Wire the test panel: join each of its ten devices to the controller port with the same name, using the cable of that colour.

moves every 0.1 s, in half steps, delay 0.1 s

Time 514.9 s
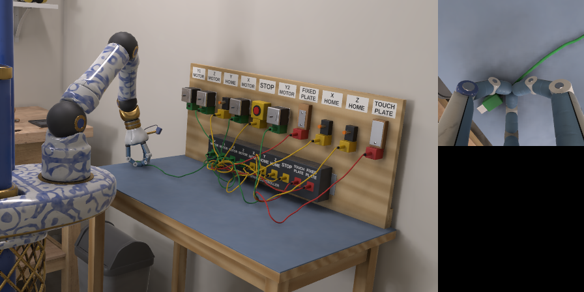C513 R437642767529596499473507404003t500492635i510506631m493505635e423528708

hold
Rm497502500
hold
hold
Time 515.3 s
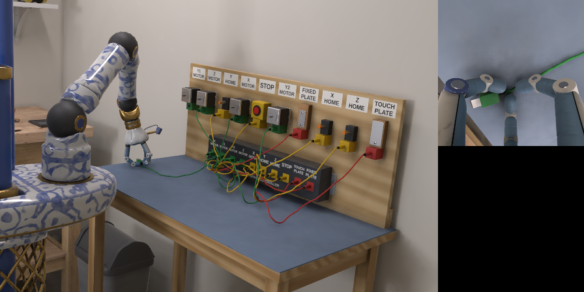C513 R437642767529596499473507404017t500483633i514508632m486508633e423528708

R502492499501502516500
R502484499501504532500
R503480498504508540500
R499482498503508538500
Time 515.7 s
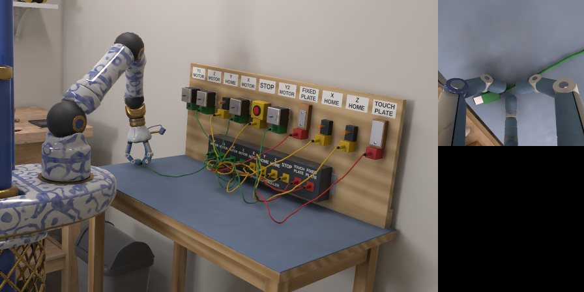C513 R436640767515599499470503405017t500483633i514508632m486508633e429528705

R498488501501506525500
R500496500
R500498500
hold
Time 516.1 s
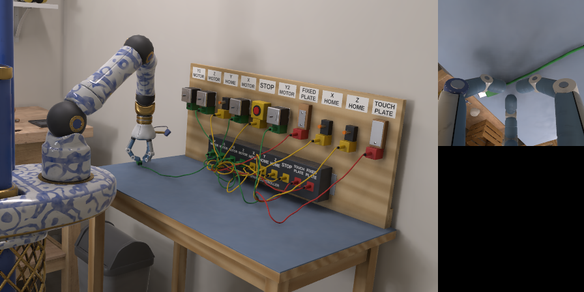C513 R436638767500600500467500406017t500483633i514508632m486508633e437530701

R500500500500502500500
R495506503500510500500
R493514507500516500500
R494522506500518500500
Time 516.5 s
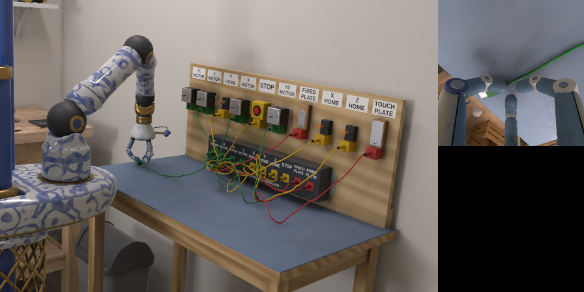C513 R435639768500600500462500407017t500483633i514508632m486508633e437530701

R497526502500516500500
R497524499500510500500
R497524499
hold
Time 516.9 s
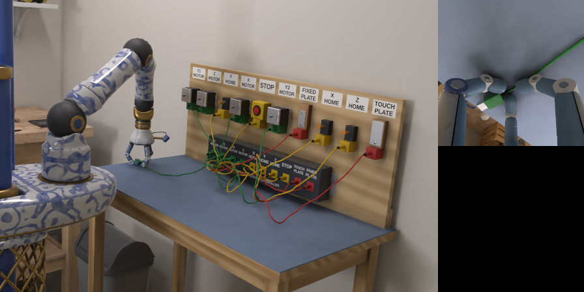C513 R435644768500600499454499411017t500483632i514508631m486508633e436532704

Ri501500502
Ri501500503
hold
Rt500503500i503501503m502499500
Rt500505500i503501502m504497500
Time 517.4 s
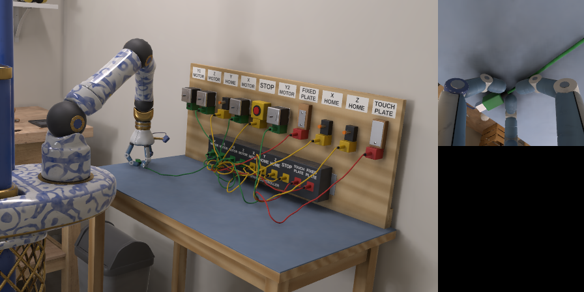C513 R435644768500600499454500411017t500483632i514508631m486508633e436533704

Rt500505500
Rt500504500i502501502m504497500
Rt500504500i502501502m504498500
Rt500504500m500501500
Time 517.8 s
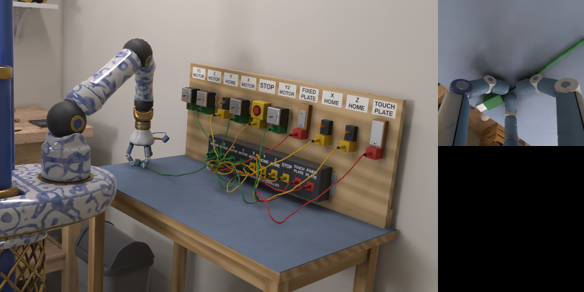C513 R434644768500600499454500411011t500488632i515509630m489506633e436533704

Rt500500499i502501502m501500500
Rt500502498i498499500m504497497
Rt500504497i495497498m508495495
Rt500506496i492495497m510494493
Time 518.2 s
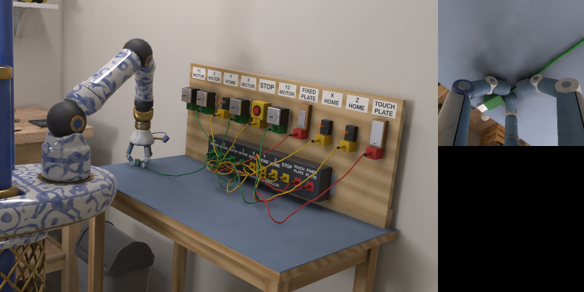C513 R434644768500600499454500411010t500490632i515509630m490506633e436533704

hold
hold
R500498500i494497498m508496495
R500490500t500502499i498499500m505498497
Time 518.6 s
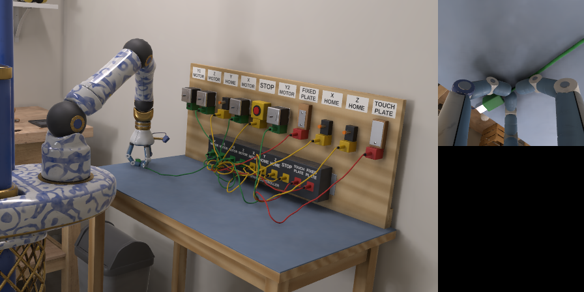C513 R435644768500600499454499411007t500491631i514508630m491505632e436533704

R500482500i500500501
R500476500m504496497
R500472500m504496498
R501468502
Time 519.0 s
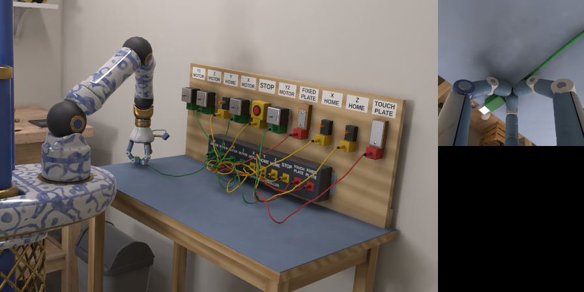C513 R434641768500600500454500411004t500492631i511506630m492506632e436531703

R500462500t500502499
R500460500t500503499
R500464500
R500470500
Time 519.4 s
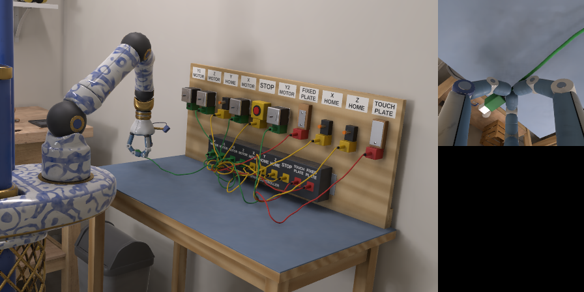C513 R434634768500600500454500411004t500491632i511506630m493506633e435527700

R500482500
hold
hold
hold
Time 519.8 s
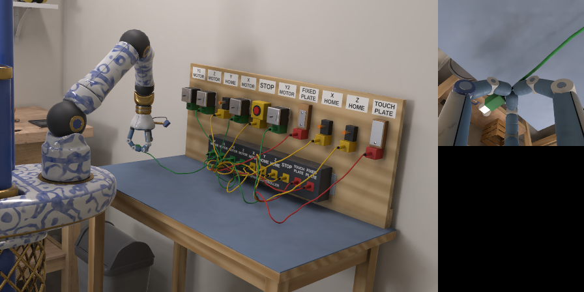C513 R434629768500600500454500411004t500492632i511506630m493506633e434526699

R504488502501502502500
R508474505501508502500
R510464505504522502500
R511458507505538504500
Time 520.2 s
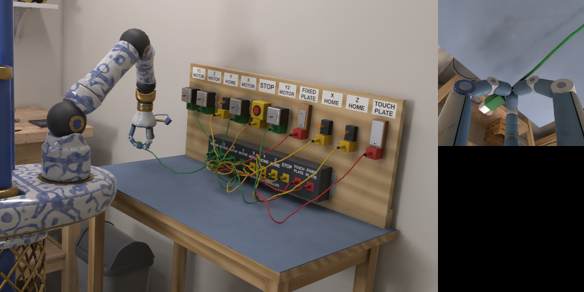C513 R436625769499600500450500414004t500492632i511506630m493506633e434525698

R514448508508554505500
R518442510509562504500t500503498i499499500m505496496
R520436513511568503500
R523434514511570503500
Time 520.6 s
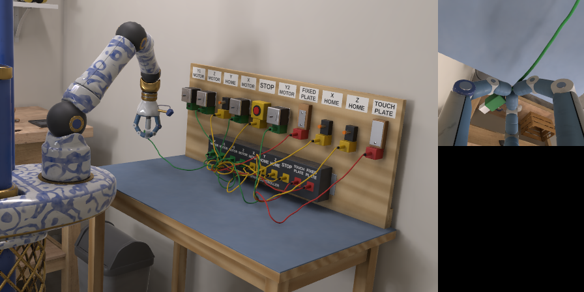C513 R439614771498600508419503441004t500492632i511506630m493506633e432520694

R529434520513572502500
R533440527513572499500t500503499i499500500m503497498
R540450534512570497500t500504498i498499499m504496497
R546460540510564496500t500503501i498499502m502497501
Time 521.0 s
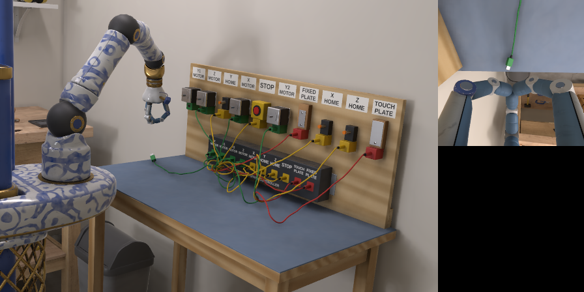C513 R445600776504598517401506491000t500493632i510506630m495504631e427514690

R548472543509556495500m501497501
R545482543506548494500i498499502
R540490539505532497500i496498500
R536496532503514498500i496498500
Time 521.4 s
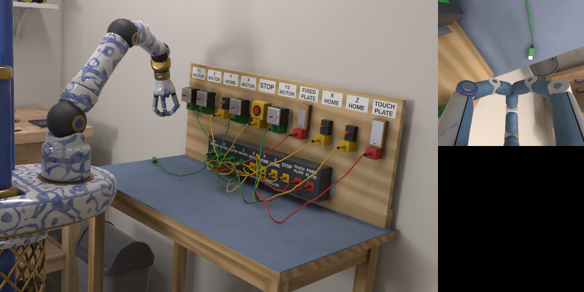C513 R455595785514597519405508530000t500493634i509505633m495505634e425518696

R523498519i495497500
Rt500503498i498499499m503497498
Rt500505497i497498497m504496497
hold
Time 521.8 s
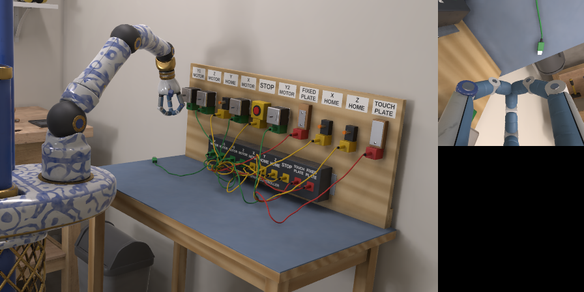C513 R459594789515597519406508534000t500493634i508504634m494504634e426522700

R491500494497488502500t500502497i498499498m502498497
R479500485493470504500t500495498i502502499m496502498
R465502474491456505500t500490499i506504500m492504499
R453510466490446506500t500491499i506504500m491505499
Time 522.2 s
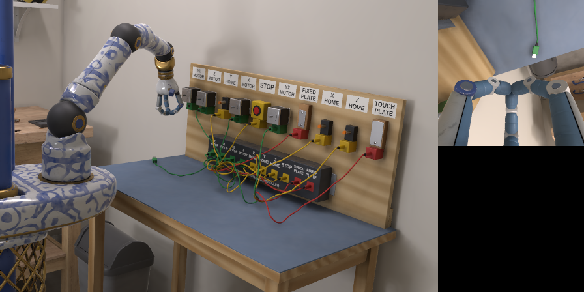C513 R456595787511598518402507519002t500491633i508505632m493505632e427521699

R450532465487440506500t500494500m494503500
R454560467484436505500t500498500
R467584478483436503500
R481594488484438501500
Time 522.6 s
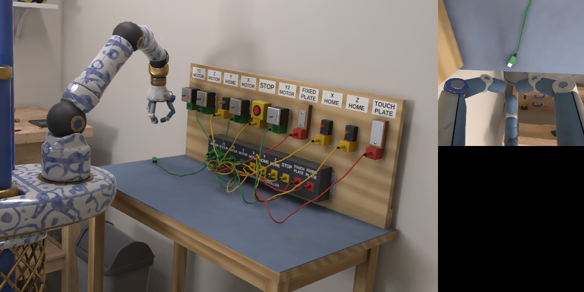C513 R446604779501599510404504474017t500483633i514508633m486509632e429520696

R493586497487446498500
R498572501489454497500
R500554500493470497500
R500540500497486499500
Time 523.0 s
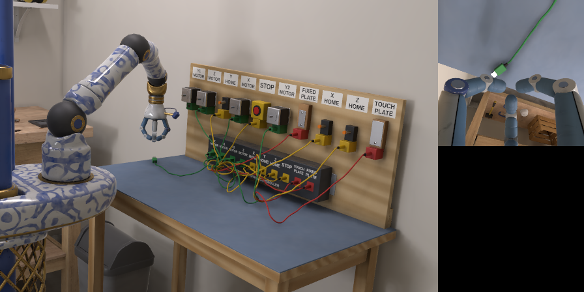C513 R445622779500600501420500439017t500483633i514508633m486509632e434529703

R501522497500494500500
hold
R500500500
R500498500500502500500
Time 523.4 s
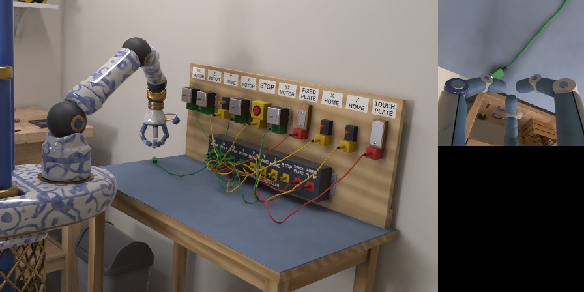C513 R445626778500600500423500436017t500483633i514508633m486509632e435532704

hold
R500500500500500500500
R500508500500494500500
R503518501500486500500
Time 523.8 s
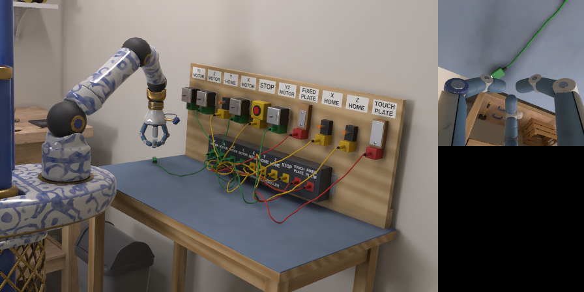C513 R445626778500600500423500436017t500483633i514508633m486509632e435532704

R507530500500480500500
R507538500500476500500
R506544499500478500500
R504548500500480500500
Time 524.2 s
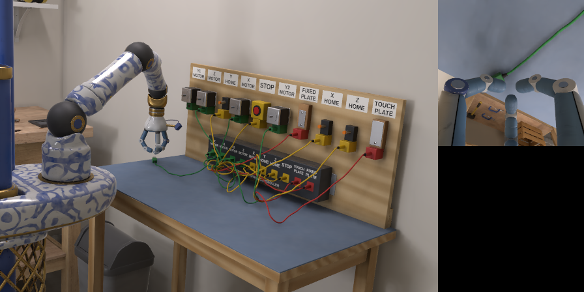C513 R446632779500600500432500426017t500483633i514508633m486509632e437535706

R504546500500488500500
R503538501
R502528499
R500522500
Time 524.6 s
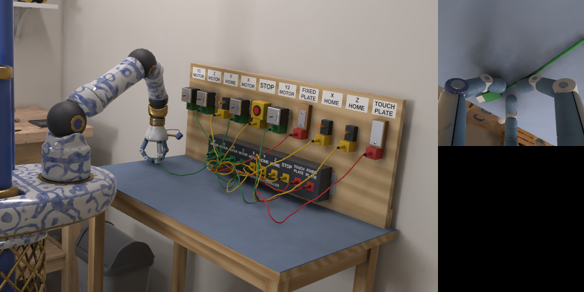C513 R447641779500600499439500421017t500483633i514508633m486509632e439541708

R500512500
hold
hold
Ri501500503
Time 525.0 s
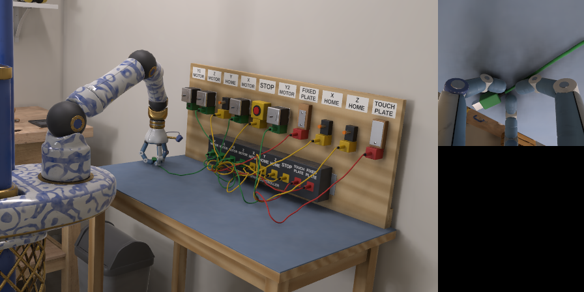C513 R447644778500600500439500421017t500483633i513508631m486509632e439542708

Rt500502500i503501503m501499501
Rt500506500i502501502m504497500
hold
Rt500505500i502501502m505497500
Rt500505500m504498500
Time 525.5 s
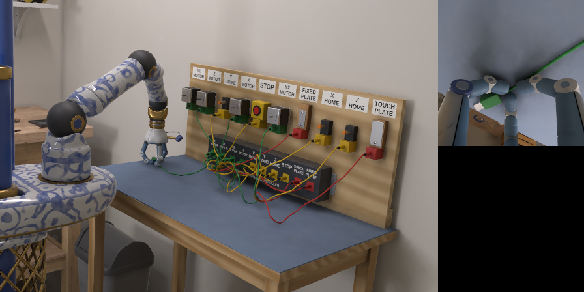C513 R447644778500600500439500421011t500488633i514508630m489506632e439542709

Rt500505500i502501502m504498500
Rt500499500m502499500
Rt500502498i498499500m504497497
Rt500505496i494496498m507495494
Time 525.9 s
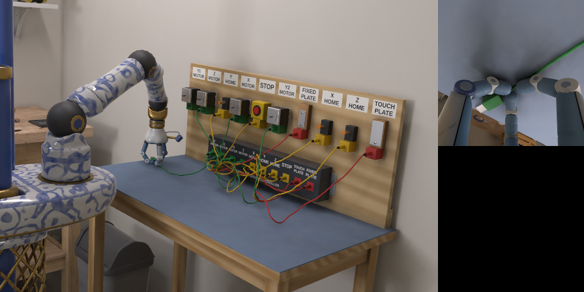C513 R447644779500600500439500421008t500491633i515509630m491505633e439542709

Rt500508495i492495496m510494492
Rm509495493
Rt500506496
Ri492496497
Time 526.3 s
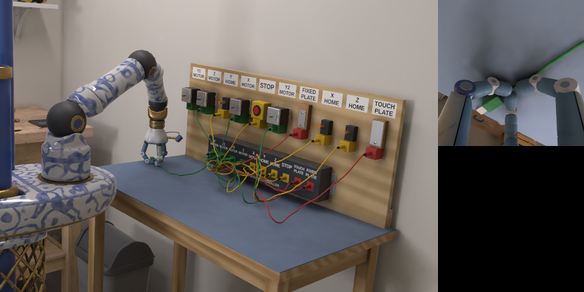C513 R447644778500600500439500421006t500493632i514508630m492505632e439542709

hold
hold
R500496500
R500488500
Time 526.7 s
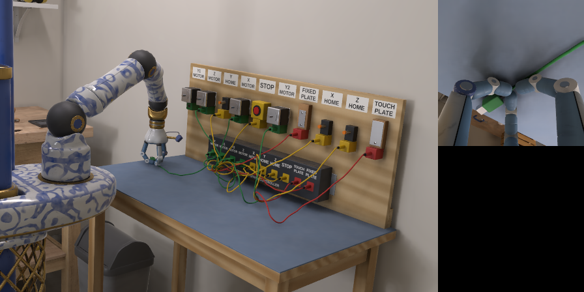C513 R447644778500600500439500421005t500493632i513507630m492505632e439542709

R500482500t500505497i497498499m508495495
R500478500t500503499i502501502m506496497
R500472500i503501502m505496497
R501466502500498500500i502501502m506496497
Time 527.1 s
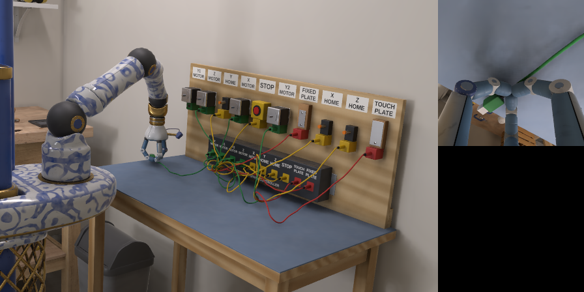C513 R447640778500600500439500421002t500493632i509505629m492505633e439540708

R500462500
R500460500
R502464499
R502470499i499500500
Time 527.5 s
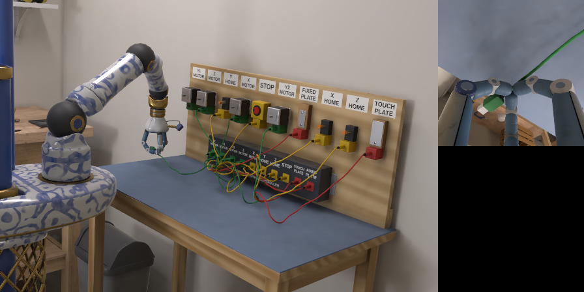C513 R447632779500600500440500420003t500493633i510506631m492505633e438536706

R500484500
hold
hold
hold
R496488498500486500500
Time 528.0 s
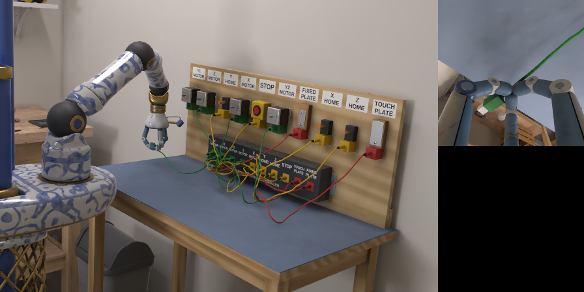C513 R447629779500600500440500420003t500493633i509506630m492505633e438535705

R495472496500472500500
R492458495500462500500
R489450493501454502500
R488438491501452502500
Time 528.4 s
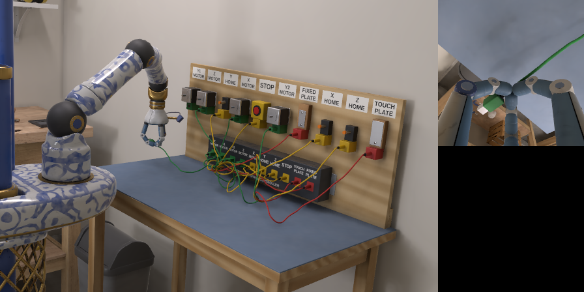C513 R446624778500600500455500411003t500493633i509506630m492505633e438532703

R485426488500454500500t500504497i500499499
R484422489500462500500t500505497i499499499m508495495e508480474
R482424490498472501500t500506496i498498498m509494494e526498474
R488430491498484501500i497498498e520498478
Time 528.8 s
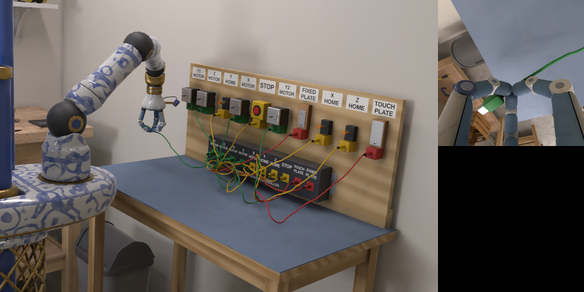C513 R442609776500600500487501401002t500493633i509505630m492505633e438527697

R490440492t500507495i496498498m511493492e502488485
R489454493t500508495i496498498e494486490
R492466495e494490494
R496482498t500507496i498498499m510493493e498496497
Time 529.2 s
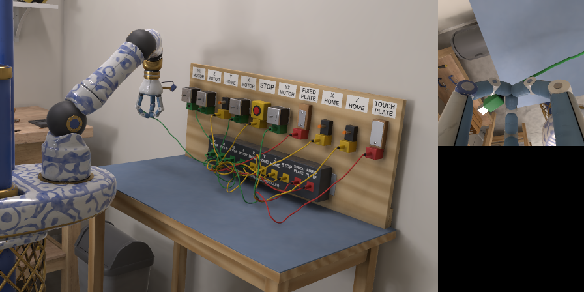C513 R440596774500600500494500400000t500494633i508505629m492505633e440525693

Rt500505497i500499500m508494495
Rt500504497i501500500m507495495
hold
R501500502500504500500
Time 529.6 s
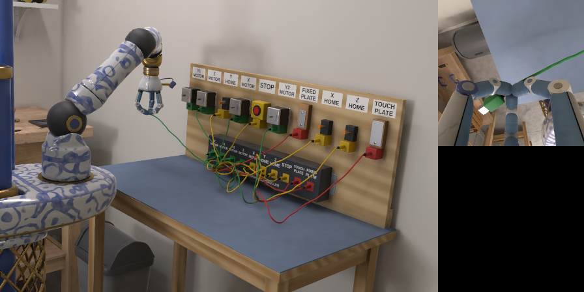C513 R439594774500600500494500400001t500494634i508505630m492506634e439524693

R506500506501518502500
R512500509501532502500
R516498511502544503500
R517498513502554503500i499499500m508494495
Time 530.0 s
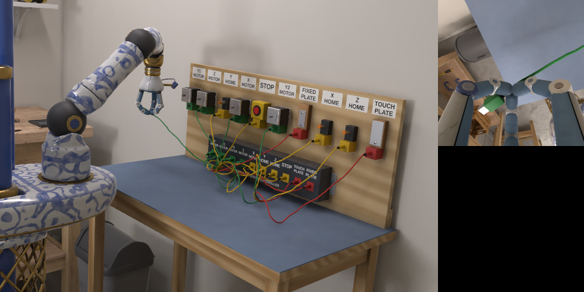C513 R441594775499600500481500402001t500494634i509505630m492506634e439525694

R519498516504560502500t500506496i498499499m509494494
R521500515504566502500t500506495i497498498m510493493
R523500514504568502500t500507495i497498498m511493492
R521498515504570502500t500508494i496497497m512492491
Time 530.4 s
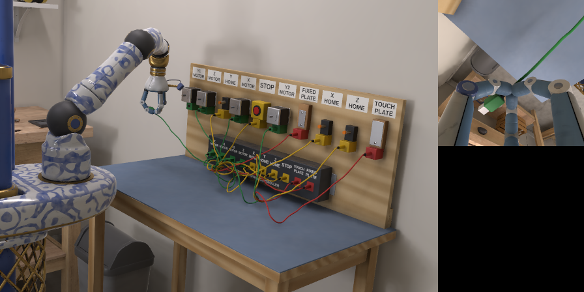C513 R445593778497600504441501419001t500494634i508505630m492506634e438525695

R519498516506574501500i496497497
R519500516507574500500
R521498515507572500500i496497497
R521498515504570500500
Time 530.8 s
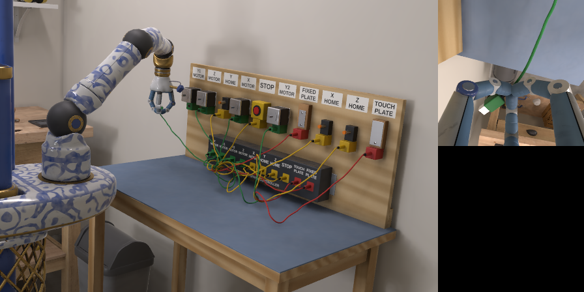C513 R449593781499600509408503461000t500494634i507505630m492506634e437525696

R519498516504564500500
R518498517505560497500
R519498516505556497500
R522498517503548498500
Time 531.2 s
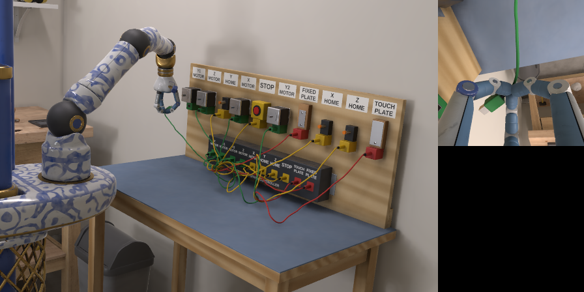C513 R454593785505599512401504510000t500494634i507505630m492506634e434525699

R523500519502530499500i497498498m511492492
R527500521502516499500t500505496i500499500m508494494
R524500520502508499500i501500500m507494495
R521498515
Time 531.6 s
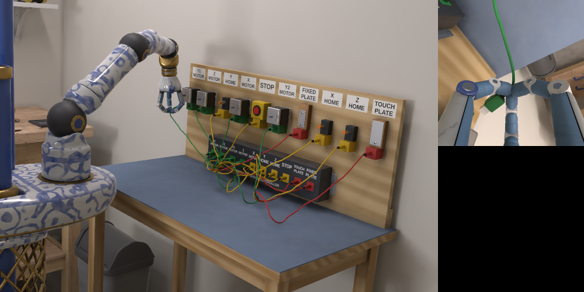C513 R459593789508599512406504534000t500494634i508505630m493506634e433529703

R511498507
hold
hold
hold
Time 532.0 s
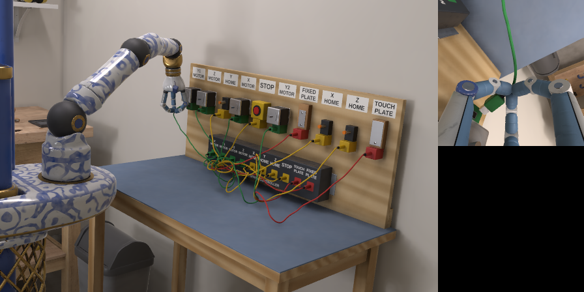C513 R462593791509599512407504536001t500493634i508505630m492505634e434532706

R503500505495502496500
R506502510492504491500
R507504512491504489500i499499499m508494494
R507502507491504489500i499500500m508495495
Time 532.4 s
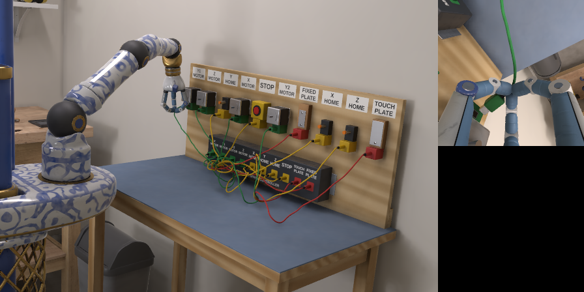C513 R463593792512599509407508537001t500493634i508505630m492505634e432535709

R505500504
R501500502498502497500
hold
hold
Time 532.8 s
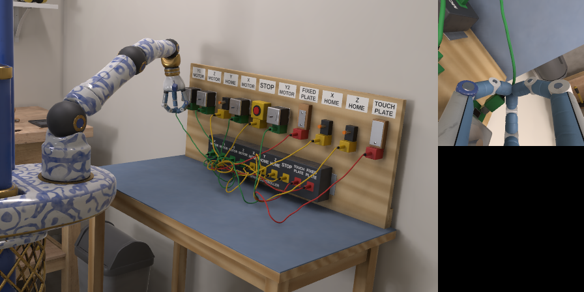C513 R464593793517598504409514538001t500494634i508505630m493506634e430539713

R504498502
R507498503
R508498505
R508498505
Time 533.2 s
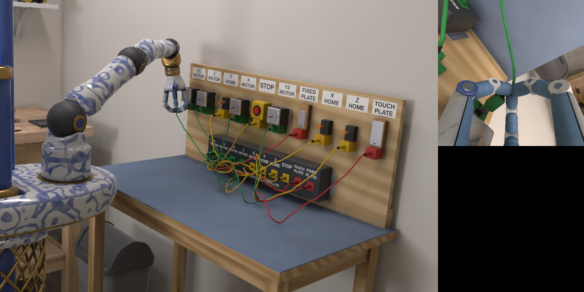C513 R465593793517598504409514539001t500494634i508505630m493506634e430541714

R506500506
R503502505
R503502505
R503500505
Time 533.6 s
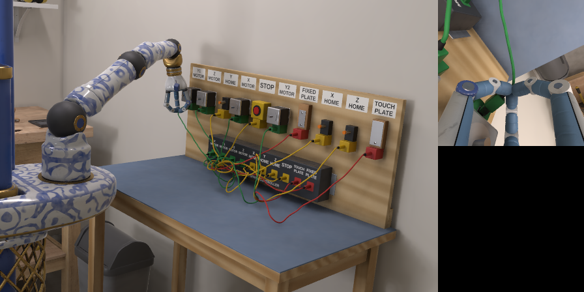C513 R466593794517598504409514538001t500494634i508505630m493506634e429544716

R503500505i499499499m508494494
R503500505t500506496
R502492503507502496500t500507495i497498498m509493493
R501488502512504493500m510492492
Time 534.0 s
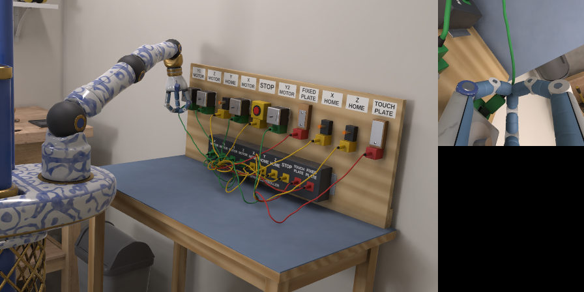C513 R466593795517598504409514538001t500494634i508505630m494506634e428548718

R502480496515506491500t500508494i495497497m511491491
R503480501517506489500i495496496m511490490
R504482502517506489500t500508494
R508482505514506489500i494496496m511489490
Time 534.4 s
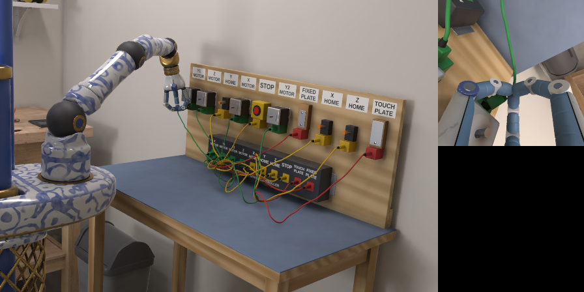C513 R466591795523596513411516543000t500495634i508505630m495508634e429534709

R509486506510504494500
hold
hold
hold
